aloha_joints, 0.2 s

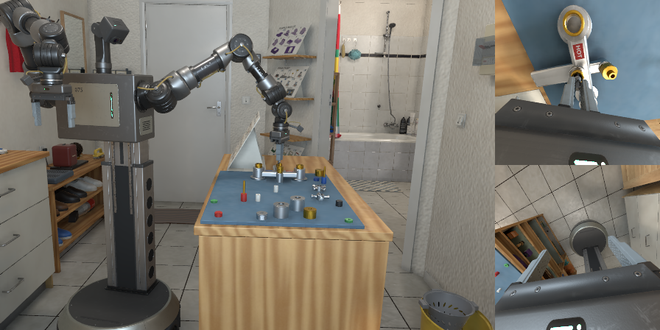R joints 141 -12 -121 91 -44 48 -161, 453 61 1144, 0 0 -100, 0 -100 0, 110. L joints 35 137 -120 97 -14 30 -43, -126 721 966, 0 0 -100, 97 -25 0, 12. Torso joints 734. Base. Camera 1558 907 1292, -96 -19 -21, -20 98 3
[0.605, 2.387, -2.097, 1.698, -0.242, 0.524, -0.755, 0.11, 2.458, -0.201, -2.118, 1.595, -0.763, 0.846, -2.804, 1.00, 0.734, 0.000, 0.000, 0.000]

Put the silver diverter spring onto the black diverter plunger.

[0.616, 2.377, -2.106, 1.695, -0.241, 0.512, -0.754, 0.00, 2.458, -0.201, -2.118, 1.595, -0.763, 0.846, -2.804, 1.00, 0.734, 0.000, 0.000, 0.000]
